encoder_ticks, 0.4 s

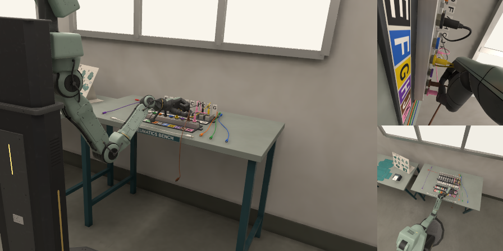R joints 15 24 106 -35 -56 -40, 708 -315 936, 16 -92 -37, 97 8 22, 0, tips 19 48 127, 25 66 130, 8 54 76, -13 51 68. Torso joints 459. Base. Camera -845 -835 1400, 90 31 -31, 34 -94 7
2215,2323,3255,1650,1405,1591,0,19,48,127,25,66,130,8,54,76,-13,51,68,459,0,0,2048

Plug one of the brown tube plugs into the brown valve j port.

2215,2323,3253,1652,1396,1577,0,25,67,115,29,45,117,8,54,76,-13,51,68,458,0,0,2048
